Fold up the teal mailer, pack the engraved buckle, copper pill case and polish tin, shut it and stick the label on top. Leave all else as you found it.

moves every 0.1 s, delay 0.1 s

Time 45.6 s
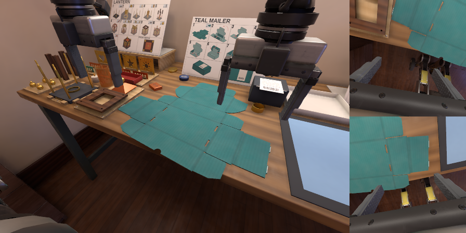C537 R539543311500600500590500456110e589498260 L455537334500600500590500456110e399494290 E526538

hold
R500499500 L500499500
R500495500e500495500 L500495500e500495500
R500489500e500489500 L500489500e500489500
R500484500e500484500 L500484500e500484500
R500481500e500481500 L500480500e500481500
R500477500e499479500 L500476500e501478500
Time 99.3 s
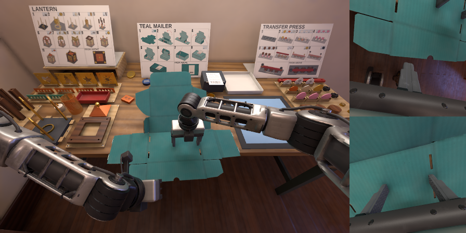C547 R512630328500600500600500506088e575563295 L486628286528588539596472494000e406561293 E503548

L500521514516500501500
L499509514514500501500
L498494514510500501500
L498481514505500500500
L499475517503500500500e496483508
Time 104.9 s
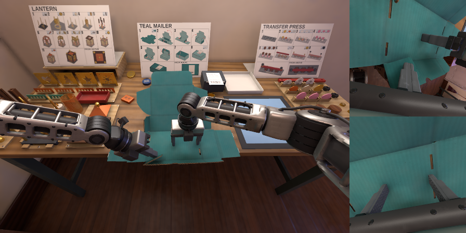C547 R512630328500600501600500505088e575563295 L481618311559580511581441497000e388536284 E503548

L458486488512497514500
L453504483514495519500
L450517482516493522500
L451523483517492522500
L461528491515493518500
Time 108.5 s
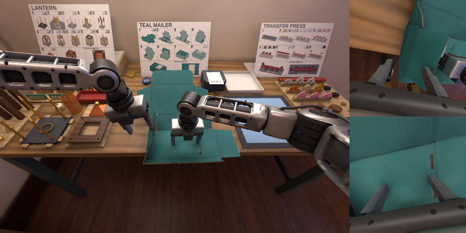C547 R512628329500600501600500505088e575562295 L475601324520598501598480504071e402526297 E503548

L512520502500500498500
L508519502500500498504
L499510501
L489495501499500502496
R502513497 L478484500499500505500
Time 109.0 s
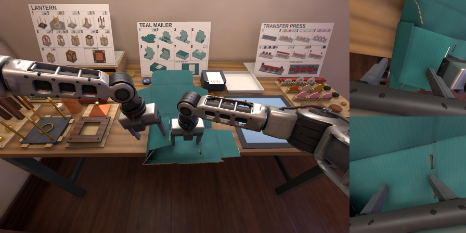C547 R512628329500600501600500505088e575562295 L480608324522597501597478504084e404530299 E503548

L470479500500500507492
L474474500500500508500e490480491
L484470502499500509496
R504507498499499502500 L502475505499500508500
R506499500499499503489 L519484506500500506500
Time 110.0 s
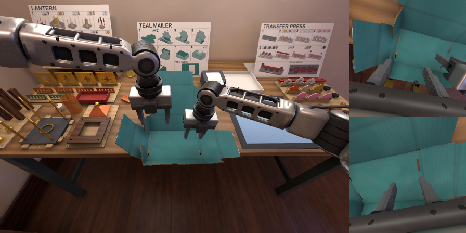C547 R524619332478598499598522504035e596560286 L488597327500600500600500504069e424523307 E503548

R554500516500500523481 L511555501500500500500e519530507
R544504526503499518500e518501482 L505554501e514531504
R529509538507499511494 L502547500e509527501
R514513546509500504500 L499537500e507521500
R504515549511500500500 L499527500
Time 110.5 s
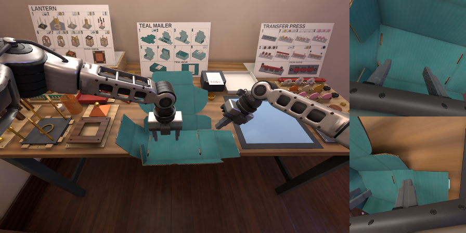C547 R547621347449586504586551507000e602562280 L493624328500600500600501504069e432538309 E503548

R499512542510500498500 L499520500
R499509529507500497500 L500516500
R499505516504500498500 L500515500
hold
R499502503
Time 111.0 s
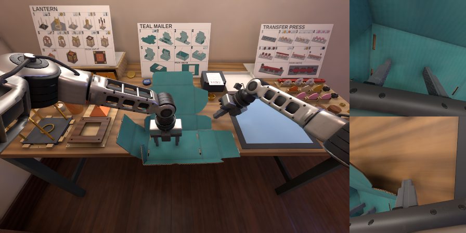C547 R548626363450585516587548514000e593564287 L493629329500600500600500504068e433541310 E503548

hold
hold
R494502501500500503500
R485502500500499507500
R481502495499499510500
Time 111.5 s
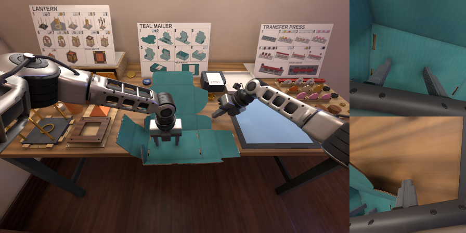C547 R545626363448584516585551514000e592564287 L493629329500600500600500504068e433541310 E503548

R482501490499499510500
R488500485498499507500
R495498480497499503500
R496500473494499500500
R497499473492500499500
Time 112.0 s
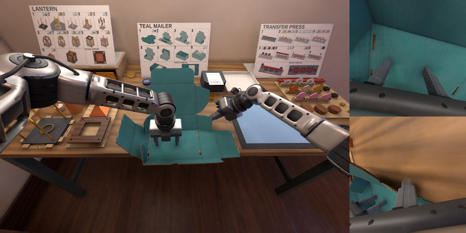C547 R539623354438577512578561512000e597567281 L493629329500600500600500504068e432541310 E503548

R494497475490499499500
R488493479489499500500e505493501
R482489486491500500500
R478489490493500500500
R477492495
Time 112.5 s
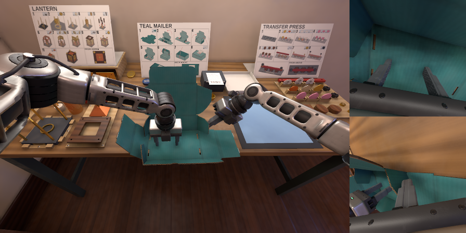C547 R532618343438579500579562503000e600565281 L493629329500600500600500504068e433540310 E503548

R475495500498500500500
R474499504
R475504507
R479509509
R484510509
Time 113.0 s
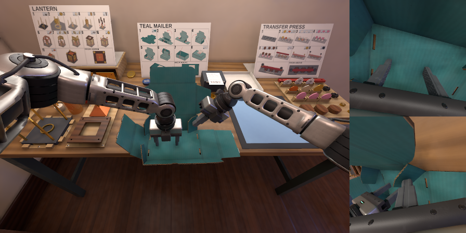C547 R519618345438579498579562502000e591566286 L493629329500600500600500504068e433541310 E503548

R495503506
R507493502
R521483497
R531476491
R536484479502500500500
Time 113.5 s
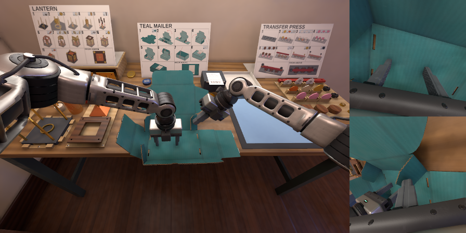C547 R523614344438579499579562502000e593565286 L493629329500600500600500504068e433541310 E503548

R536499466503499500500e543493464
R536508456503499501500
R536511453503500501500
R534513451503500500500
R531515450503499500500
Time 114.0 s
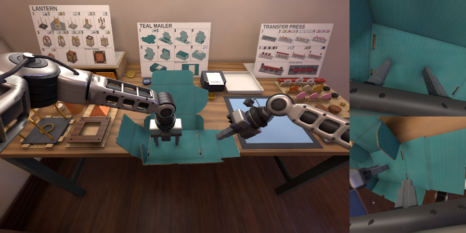C547 R545614319438579505579561507000e619559259 L493629329500600500600500504068e432540310 E503548

R521519451500500499500
R508522454497500498500
R493519466496500498500
R481512481497500498500
R477507498
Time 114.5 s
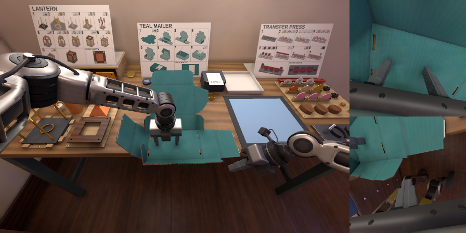C547 R546623298441580503581559505000e625555247 L493629329500600500600500504068e432540310 E503548

R481506510499499501500
R488505519499500502500e491511515
R494505525500500503500e491508516
R497501526
R497497526
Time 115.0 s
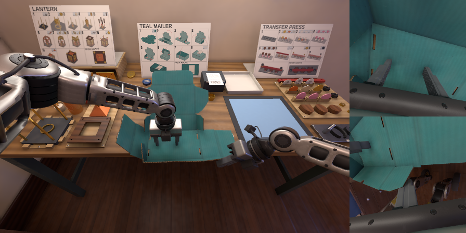C547 R540624306438578503578562506000e621560254 L493629329500600501600500504068e433541310 E503548

R493495525
R488492522
R482490519
R479491514
R478492508
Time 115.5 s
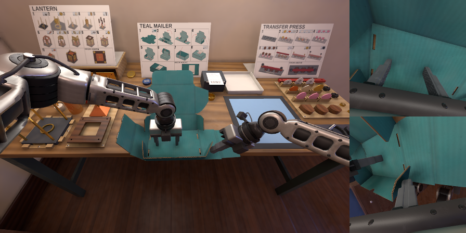C547 R534620316438579502579561506000e616563262 L493629329500600500600500504068e433541310 E503548

R476495503
R475499498
R476503494
R480506492
R484507491
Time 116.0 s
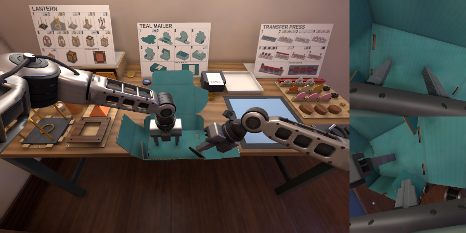C547 R521619315438579502579561506000e610567268 L493629329500600500600500504068e433541310 E503548

R490506494
hold
R500502501
hold
hold
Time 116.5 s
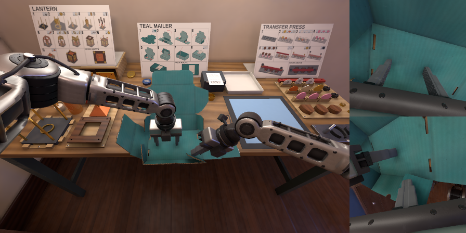C547 R517620313438579503579561506000e608569268 L493629329500600500600500504068e433541310 E503548

hold
R501502502
R501503503
hold
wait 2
R507494501501500499500
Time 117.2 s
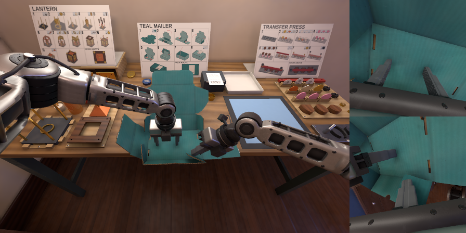C547 R517620313438579503579561506000e608569268 L493629329500600500600500504068e433541310 E503548

R515486501504500498500
R525477500507501496500
R533474496510502493500
R538488488515503487500
R538507480518505483500
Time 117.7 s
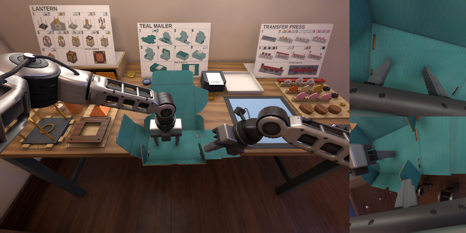C547 R530610311446583516584552512000e616561263 L493629329500600500600500504068e433541310 E503548

R531522482518506483500
R523531488518505485500
R512537498517504490500
R503539506516504494500
R500539510514503495500e487527493
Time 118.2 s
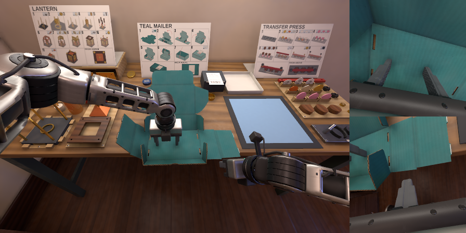C547 R542625304471583548596524516000e622561248 L493629329500600500600500504068e433541310 E503548

R499537511513502496500e486525495
R499525515509501497500
R500512519504501499500
R502499520
R503491515500499501500
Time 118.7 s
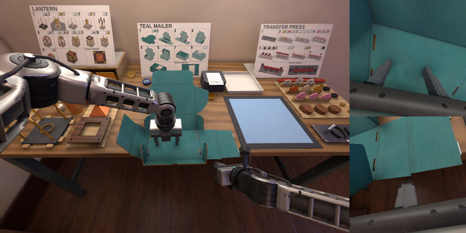C547 R542638311477575562597516516000e616573247 L493629329500600500600500504068e433541310 E503548

R503482508499497503500
R501476504499496505500
R497474503497494507500
R492473504494493509500
R487475505490493510500
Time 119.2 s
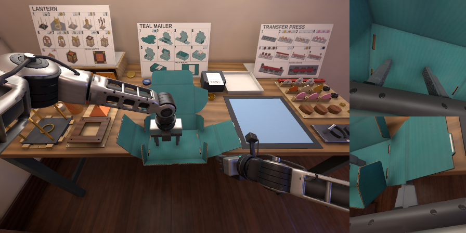C547 R541627313466575557594526523000e620566248 L493629329500600501600500505069e433541310 E503548

R483478506487493511500
R478482508484494510500
R475487508481496507500
R475492507482497505500
R479496505487498503500e487500525
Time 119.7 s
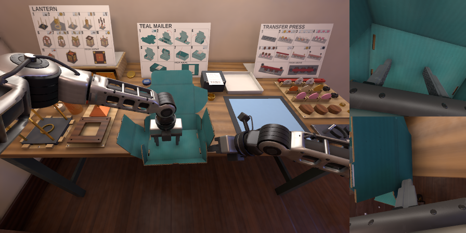C547 R531617316449580530586547520000e619559260 L493629329500600501600500505069e433541310 E503548

R494499502495500499500
R510501498503502494500
R520501488505504490500
R523499477503504488500
R519493472500501488500
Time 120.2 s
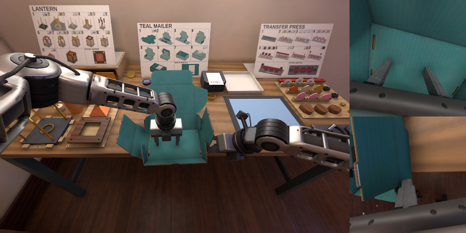C547 R535616311460587530592536516000e619556261 L493629329500600501600500505069e433541310 E503548

R512488472497496489510
R501483485496485487507
R491479501497474484521
R487477513498467483500
R486479520499463483531
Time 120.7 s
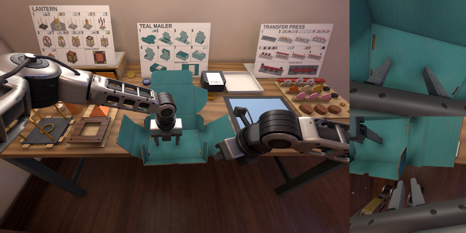C547 R535605305477596517587512547023e615552272 L493629329500600501600500505069e433541310 E503548

R489488531499461485500e470486542
R492497541498461488521
R494503548498461490500
R494506550498460491522
R495506549498462492500
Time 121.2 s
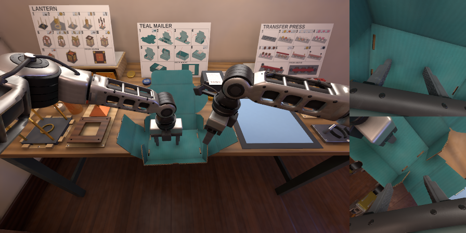C547 R530603324491600504539500592082e601547288 L493629329500600501600500505069e433541310 E503548

R496507544498466492520
R498511529499478495500
R499514514501491498500
R500511505501497499500
hold
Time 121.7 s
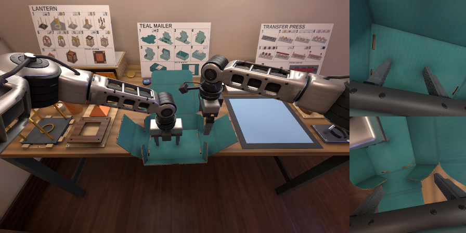C547 R528608340501600499497501600110e586546297 L493629329500600501600500505069e433541310 E503548

hold
R501505503494500500500
R501508503488499500500
R500506498489499500500
R500504492494499500500
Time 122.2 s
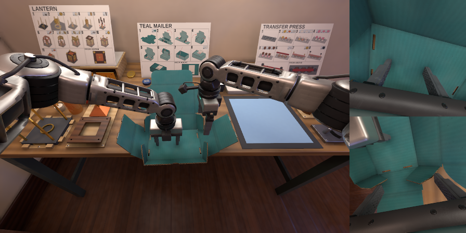C547 R529609340501599489496511599110e582547299 L493629329500600501600500505069e433541310 E503548

R500502487498498500500
R499503483499497500500e509499497
R499505482499495500500
R499506482497494499500
R499507482495495499500
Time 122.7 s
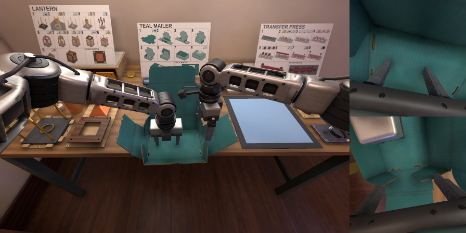C547 R528609332501599487490513599110e585547298 L493629329500600501600500505069e433541310 E503548

R499509483494496499500
R501510485495498500500
R501511486
R501512491504500500500
R501513498509500501500
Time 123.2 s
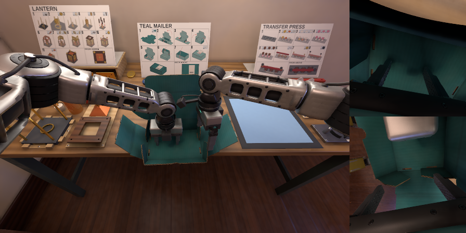C547 R528610324503599484486516598109e587548296 L493629329500600501600500505069e433541310 E503548

R500510503504502501500
R498507507497504500486
R498507509495506499500
R497509509497506500486
R499511510500505500500
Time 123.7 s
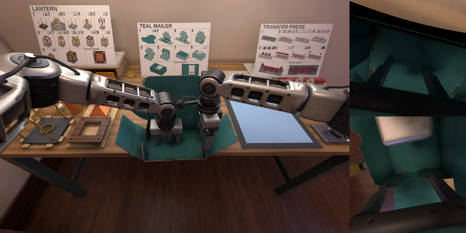C547 R527612326501599490492510599081e588549296 L493629329500600501600500505069e433541310 E503548

R499511509502503500488
R501513510505501500500
R500512509508500501488
R501513507505500501500
R501510503501500500500
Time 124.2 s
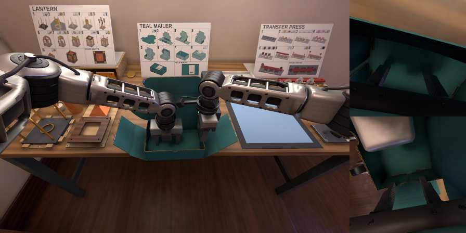C547 R526613330500600500496500600052e588550296 L493629329500600501600500505069e433541310 E503548

hold
hold
L498504497
L498490496
L499465496e490477500
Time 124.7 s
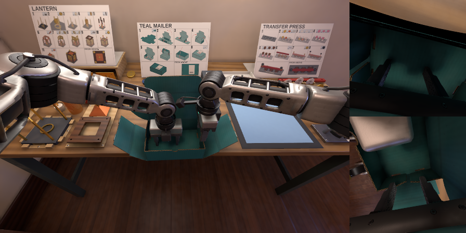C547 R526613330500600500495500600051e588550295 L493629328500600500600500504069e432540310 E503548

R501510501 L500443497e488463500
L499439496e486461497
Re499502500 L494444496
L478460497499500499500
L460479498499500497500
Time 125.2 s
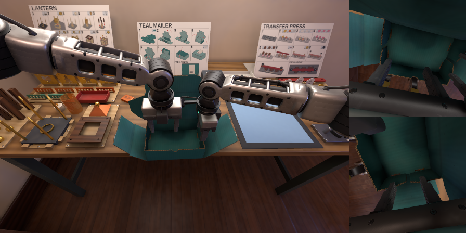C547 R526613330500600500495500600052e588549295 L491600325500600501600500504069e426524308 E503548

L444494498499500496500
L436500498500500496500
L433502498500500496500
L433502499500500496500e447505452
L436503499499500496500e457505452
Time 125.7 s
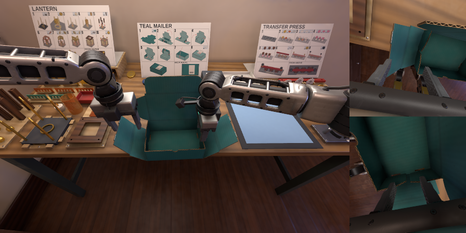C547 R526613330500600500496500600052e589549295 L454597324509600501599490504069e390524286 E503548

L443505499499500496500e467508456
L462517500500500497500e481510472
L481528500500500497500
L495531501499500498500
L502525502500500499500
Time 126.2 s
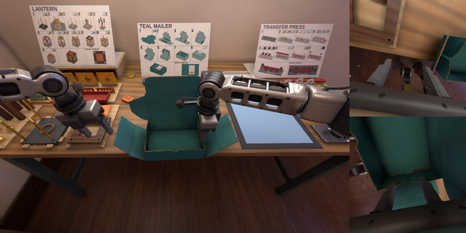C547 R526613330500600500496500600052e588549295 L436605323516599501599484504069e380528273 E503548

L511510502500500499500
L517495502
L525485502
L531481503
L535483503e517490522
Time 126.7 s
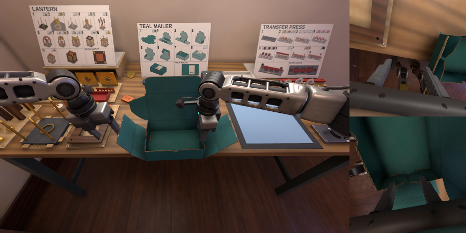C547 R526613330500600500496500600052e588549295 L447603323517599501598483504069e384528280 E503548

L537488503
L538493503
L539497503
L535504503
L530510503
